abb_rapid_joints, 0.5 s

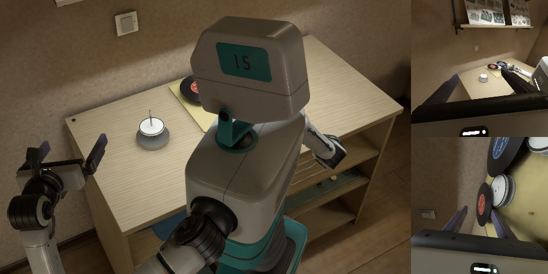R joints -37 21 42 108 -96 20 42, 389 -586 890, 94 -24 -25, -24 6 -97, 71. L joints 52 55 7 116 -62 85 2, 389 196 1315, 35 -89 -30, -89 -42 18, 128. Torso joints 386. Base. Camera -222 757 2114, 31 -63 -71, -90 -44 -1
T_ROB_R: MoveAbsJ [-36.7,20.9,42.5,107.7,-96.2,20.2,42.3], vmax, fine, tool0;
T_ROB_R: g_MoveTo 71.1;
T_ROB_L: MoveAbsJ [52.2,55.3,6.9,115.6,-61.6,85.1,2.1], vmax, fine, tool0;
T_ROB_L: g_MoveTo 128.0;
Set_torso [385.9];
Set_base [0.0,0.0,0.0];

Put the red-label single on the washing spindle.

T_ROB_R: MoveAbsJ [-34.8,22.0,41.4,106.2,-98.2,20.0,43.8], vmax, fine, tool0;
Set_base [-0.1,0.0,0.0];
